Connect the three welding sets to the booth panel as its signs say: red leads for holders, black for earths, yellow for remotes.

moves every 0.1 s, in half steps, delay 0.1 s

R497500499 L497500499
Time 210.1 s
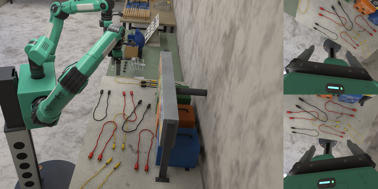C535 R474694579500600500529500404110e435663498 L454683652500600500529500404110e373655691

R496502502
R494506506504502503500 L497502499
R491510512510506506500
R486514521515512510500e502506492
R480518531521516514500e501506490
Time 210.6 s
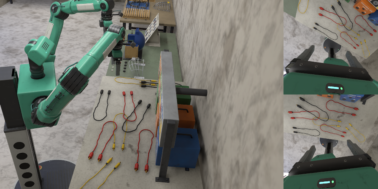C535 R473696581497600504526505404110e435664497 L454683652500600500529500404110e373655691

R473520539526520518500e506510486
R468520547530526527500e508514482
R465516553534534534500e509516479
R463508561538540541500e509518475
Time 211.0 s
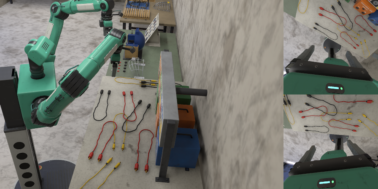C535 R468699589486597522511523403110e436666495 L453683652500600500529500404110e373655691

R460500565538548550500e510522472
R462490564538554561500e511524469
R471480564538560570500e511528467
R484470559534564579500e511530467
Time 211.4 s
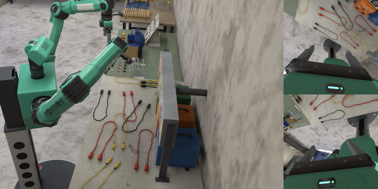C535 R460699604466573559459544420110e438671487 L454683652500600500529500404110e373655691

R502462551531568590500e511532465
R520460541529570600500e510532463
R541466530526572611500e509534461
R563480516521572618500e510538463
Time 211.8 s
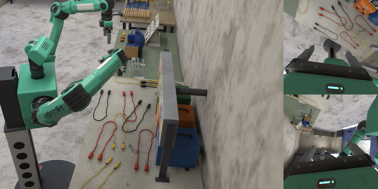C535 R462691614468533589408509463110e440677480 L454683652500600500529500404110e373655691

R581500502517570625500e508540464
R591524487514568627500
R592552473510568629500
R588580461509568629500
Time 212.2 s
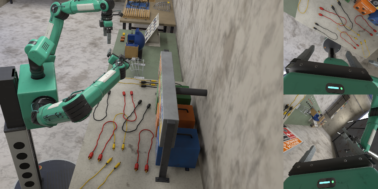C535 R477692614497507600422437502110e441683474 L454683652500600500529500404110e373655691

R575606450507566626500
R559628441504562621500
R535642434500560618500e498532471
R509650429497560613500e497530474
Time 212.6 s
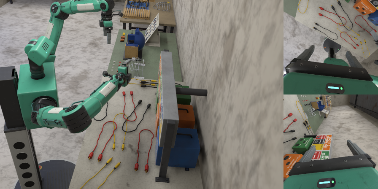C535 R495717602538522590522403515110e441694466 L454683652500600500529500404110e373655691

R484648429493556604500e497526477
R465640430490552594500e497524481
R448630433487550586500e496522484
R440612439485544577500e498518488
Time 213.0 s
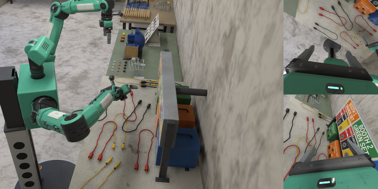C535 R491747587542558570584446495110e440700460 L454683652500600500529500404110e373655691

R436596444484538568500e498518488
R435578451485530556500e499516489
R440560457485524544500e498512492
R451544468487520534500e499508494
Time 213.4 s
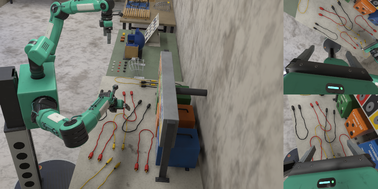C535 R477766575526580554596487474110e440703457 L454683652500600500529500404110e373655691

R464530479490514524500
R477516487494508514500
R490508494
R497502499
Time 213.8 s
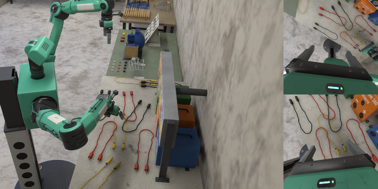C535 R471771571517587547594500465110e439705457 L454683652500600500529500404110e373655691

hold
hold
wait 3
R496502500
hold
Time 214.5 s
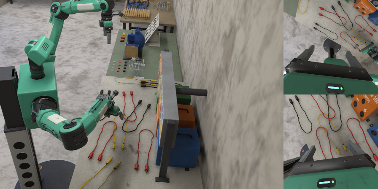C535 R471772571517587547594500465110e439704457 L454683652500600500529500404110e373655691

hold
hold
R506500515500500500460e517498514 L507524505501496497460e513514520
R516500530500500500460e533500528 L522548511502490495460e526530543
R526502545500502500460e548506538 L536574519502484492460e539544559
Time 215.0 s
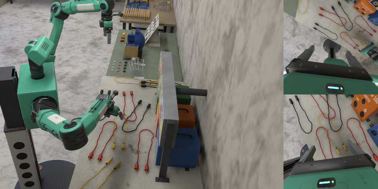C535 R471771573517587547594500465096e443704460 L455686652501600500531500405089e376658695

R530504552500502500460e553510544 L542586523503482489465e536544553
R530504556500500500476e554508550 L544594522505480488500
R532504555 L543594520505478488500
R534504554502502499500 L543596520506478490500
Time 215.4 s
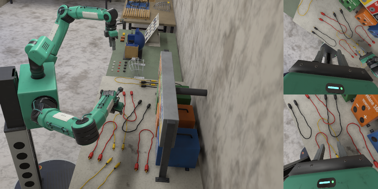C535 R479772584517587546594500465043e454705470 L464704657508600504544500410043e382666703

R535506556 L545596524506480490500e536534524
R537508555 L546598523506480490500e539536522
R538510554 L546596523508480489500e535528511
R537510553500502500500 L544596519508478489500e533520498
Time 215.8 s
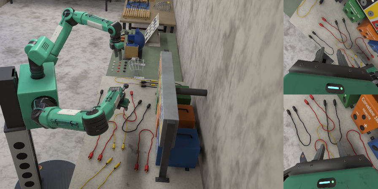C535 R487774596518587547593500464043e462703483 L475725661514599510557500418043e390672706

R537512548 L543594520508478489500e535518493
R539514547 L543594520508480489500e546530500
R542518548 L544596519509480491500e553542505
R544520547 L545598521509480491500e558554507
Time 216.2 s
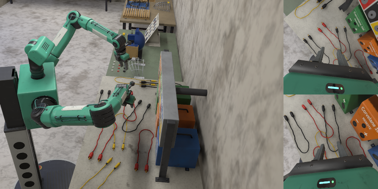C535 R494776605518587546593501463043e466703492 L483743665518597517568500427043e396676706

R544522544 L545598521509480491500e558558503
R542522541502502499500 L544594519509478491500e556554495
R542526541 L542594518510478493500e561562495
R546528539 L543596517511480492500e560560488
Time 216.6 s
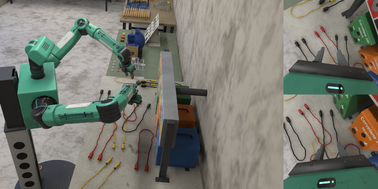C535 R504781615518587546593501463043e472706503 L493763669521594526579500438043e408687706

R547530536 L544596519511480492500e559568487
R546530534 L543596517510480493500e558574485
R546530534 L542594518511480494500e555574479
R544530535 L539592518511480494500e553582480
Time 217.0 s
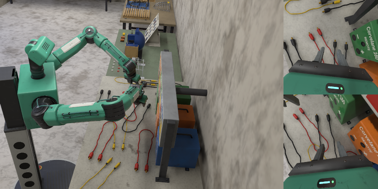C535 R514787623518587547593501463043e477711512 L503784673520591536587500451043e420701703

R539530531 L537584514511482494500e546578480
R533526523 L530568513509486495500e537558476
R525518516 L521550509507490496500
R511508508 L509526504504494498500
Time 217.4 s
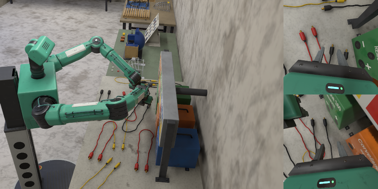C535 R524794630518587547593501463043e480719522 L512803677517587546593500464043e431718697

hold
R497500499
hold
hold
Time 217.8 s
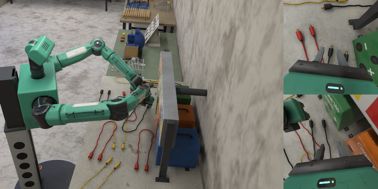C535 R525794630518587547593501463043e480719522 L513805677517587547594500466043e432719697

hold
L502522499499504498500
L504544498499506498500e506538506
L504560498499508498500e506554511
L504562498499508498500e507554508
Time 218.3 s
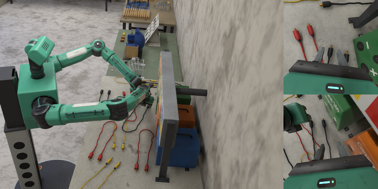C535 R525794630518586547593501463043e480719522 L514811677519587546593499463043e433725698

L501556497e505540502
L498542496e508526493
R497502499 L497530499
L498520501
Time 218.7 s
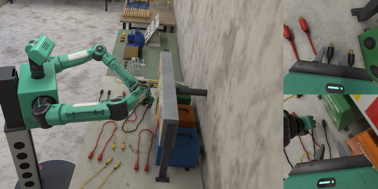C535 R525794630518586547593501463043e480719522 L514821677521587545592499460043e434731698

L498510501
hold
hold
L497506499500500500460
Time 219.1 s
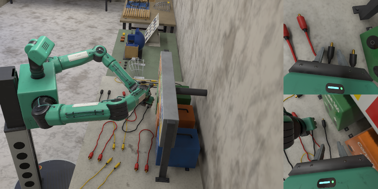C535 R525794630518586547593501463043e480719522 L514822677521587545592499460044e434732697

L497506499500500500460
L502506499497502499465
hold
L500506500499500498500
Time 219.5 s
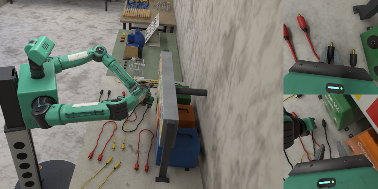C535 R525794630518586547593501463043e480719522 L514822677521587545592499460022e434732698

hold
hold
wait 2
R499504507 L497482499
R499506514 L497456499
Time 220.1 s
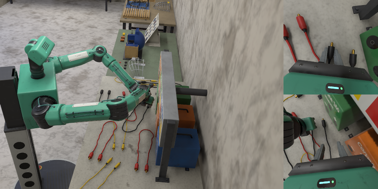C535 R525794631518586547593501463043e480719523 L514821677521587545592499460022e434731698

R497510524 L496426500500502500500e489456508
R497510533499498498500 L491410496500504500500e482442510
R498518547 L480404493500510500500e474438519
R499524562 L467408489500516500500e464440531
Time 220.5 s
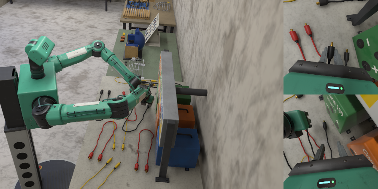C535 R525796636518587547593500463043e481721527 L513806676522587544591498458022e431724700

R502528576500498500500 L447422481500522500500e456444537
R505530586499498498500 L433436473498528501500e449448544
R510528586499498498500 L431456469498528501500e455460535
R517518582499498498500 L440468469500522500500e466470525
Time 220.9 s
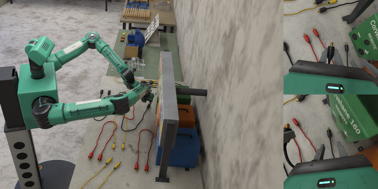C535 R526802653518587546594500465043e481727543 L502790672530587539582498442022e422711708

R520512566 L454482473500516500500e477482517
R517508548 L468488479500512500500e485488510
R509504525500500500500 L482494487
L493498495
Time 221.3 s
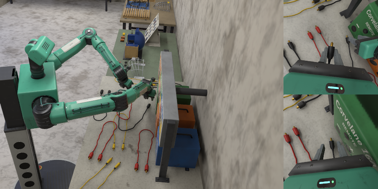C535 R530805666517587546594500466043e479735561 L493786667535587536575497433022e416706712

hold
hold
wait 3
L496502497
hold
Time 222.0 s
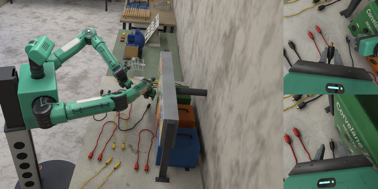C535 R530805666517587546594500465043e479735560 L493786667535587536575497434022e416706712

hold
R499500498
hold
R499512498
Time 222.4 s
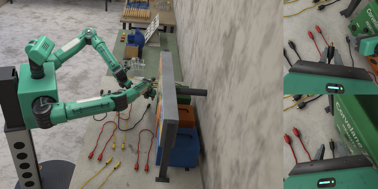C535 R530805666517587546594500465043e479735560 L493787667535587536575497434022e416706712

R497534499
R498554501
R501564502499498498500
R499562503e495538521
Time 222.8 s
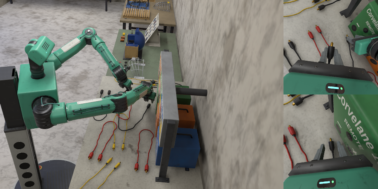C535 R531814666517587546594499466043e478742562 L493787667535587536575497434022e416706712

R498552501
R500538500
R499528498
R497514499
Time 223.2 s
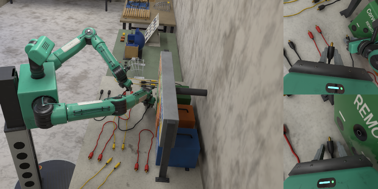C535 R531823667517587546594499466043e478746564 L493787667535587536575497434022e416706712

R497506499
R497506499500500500460
R497506499500500500460
R501506497500502500467
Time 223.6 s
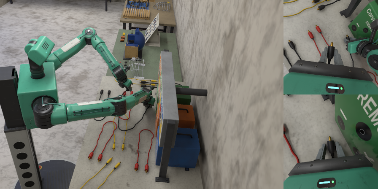C535 R530823667517587546594499467023e478747564 L493787667535587536575497434022e416706712

hold
hold
hold
hold
hold
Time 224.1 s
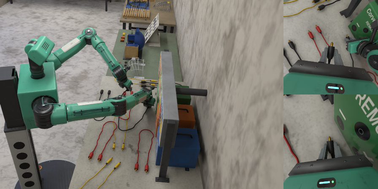C535 R531823667517587546594499466022e478747564 L493787667535587536575497434022e416706712

hold
R499480498 L499490498500504500500
R499450498 L499480498500508500500
R495416496500504500500e504442486 L499470498500510500500
R493400490499510498500e503422485 L500464496500512500500
R492394481499516498500e500414475 L503464494501516502500
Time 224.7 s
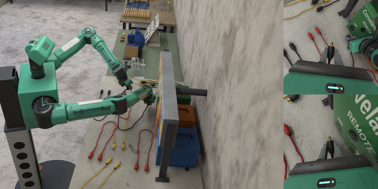C535 R531811666519587545593499464022e478736561 L493782667537587534571497429022e413703713

R492394473500524500500e497412470 L510470493501518502500
R495394462500530500500e492406468 L515484490500520500500
R495396457500534500500e486404469 L519496485502524499500
R492404452499536498500 L523514483502524499500
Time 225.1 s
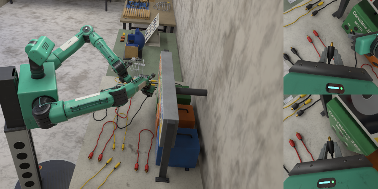C535 R530792661526587542586498449022e478721556 L495777665540587529562498421022e412702714

R492410447499538498500 L526524481500524500500
R489422442500538500500 L526536481500526500500
R489430438500538500500e471426468 L529542482502526499500
R485446435500538500500e470430471 L532550483502524499500e519530492
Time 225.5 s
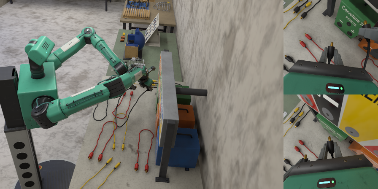C535 R528771649539587532567497425022e471698547 L502782661545587521544499410022e416708713

R484460432500538500500e472440470 L533552485501524497500e520532491
R483474427500538500500e478456464 L534554484499526498500e521536493
R483482423498538501500e490476456 L534558484499526498500e523542492
R483492423498538501500 L535562485501526497500e523544492
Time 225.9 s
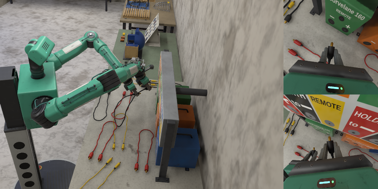C535 R525762634547586520543497410022e467688538 L509794658549586513527499404022e420715712

R485498422500538500500e497490456 L536564487502526499500e524546489
R486502423501538502500e502500453 L536564487502526499500e525548487
R490504423501536502500 L539562488499524498500e524546485
R499506430500534500500 L542558489499522498500
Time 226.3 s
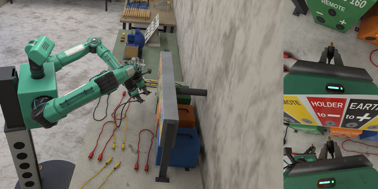C535 R522762618550587506517498401022e466685529 L518807655551586504508499400022e425725709

R504506441500530500500e505508472 L541550492499518498500
R514506458500520500500e516526475 L537534493501512497500
R521504475500512500500e515526485 L534518495501508497500
R519502490e509516500 L525506496
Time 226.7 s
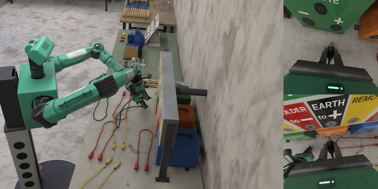C535 R525763607550587497498498400022e467688524 L526816653553585497497499400022e429732705

R514500497 L516500500
R506500499500500500500
hold
L497502499
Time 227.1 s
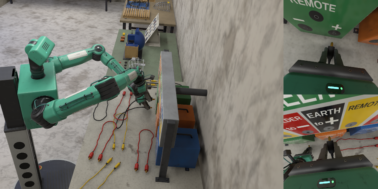C535 R528763606550587496497498400022e468689524 L530817653553585497496499400022e430733704

hold
hold
hold
L506494499
R499500498 L512488498
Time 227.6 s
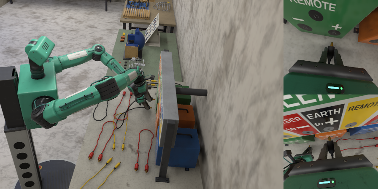C535 R528763606550587496497498400022e468689524 L530817653553585497496499400022e431733703

R512504496503500501500 L515486499
R524506494 L515486499
R525506496 L517492498
R520502498 L518496499
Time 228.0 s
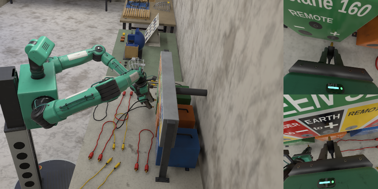C535 R531764605549587497497499400022e469691523 L534814653553585497496499400022e431733702

R516500500 L517500498
R516498500 L518500499
R520500498 L518500499
R520500498 L518500499
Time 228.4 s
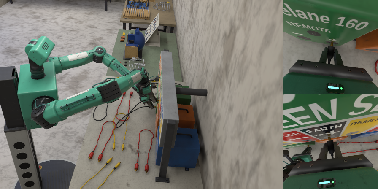C535 R536764605549587497497499400022e470693524 L538814653553585497496499400022e434735699

L515502499
hold
R504500500
hold
L506502499
R512500501502502499500 L513502500
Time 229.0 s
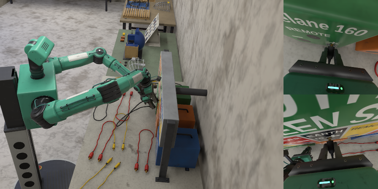C535 R537764605549587497497499400022e470694525 L539814653553585497496499400022e434736698

R520500498e502502508 L520502498
R527502499e502502508 L527502499
R531502499 L531502499
L524502498
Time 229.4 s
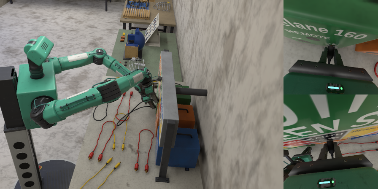C535 R538764605548588497496499400022e471695526 L541814653551586497496499400022e435738695

R522502499 L522502499
R509502500 L509502500e498488501
R496502500 L496502500
R493502499 L493502499
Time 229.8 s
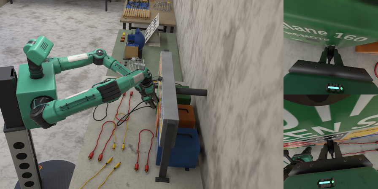C535 R538764605548588497496499400022e471694525 L541814653552586497496499400022e435736696

hold
hold
R496500497500500500521 L496502497500500500521
hold
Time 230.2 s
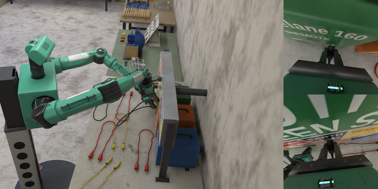C535 R538764605549587497496499400022e471693525 L541814653553585497496499400022e435735697

L497500499
hold
hold
hold
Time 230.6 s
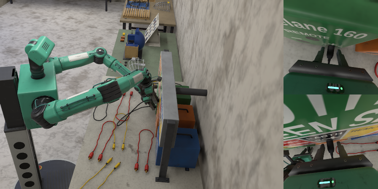C535 R538764605549587497496499400043e470693525 L540814653553585497496499400043e435735697

hold
hold
R496502502
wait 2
R497500499
hold
R496496500 L496496500
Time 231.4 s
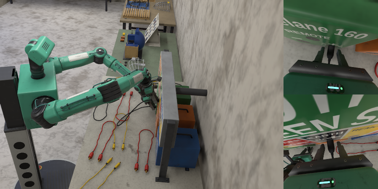C535 R538764605549587497496499400043e470693525 L540814653553585497496499400043e435735697

R484476500 L484478500
R469454501499498498500 L468454504500498500500
R449438507499492498500e477464487 L449434511500490500500
R437440514500486500500e475464484 L438428520500480500500
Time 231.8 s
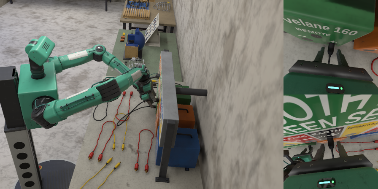C535 R532756606550587498498499400043e467689523 L534806654553585499499499400043e431728702

R434458520501480502500e482474483 L437438530500470500500
R435484524501474502500e490486485 L439456538500464500500
R438504529500470500500 L444470544500462500500
R437514531500470500500 L447478549501460502500
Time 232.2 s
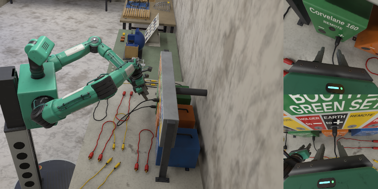C535 R519751611549587508516499401043e464684519 L522795661552585511523499403043e423717709

R437522534500470500500 L451484549499462503500e478472514
R438528536498468501500 L455488552499462503500
R435532540498466501500 L456494553501460502500
R434534542500466500500e508510511 L458498557501460502500
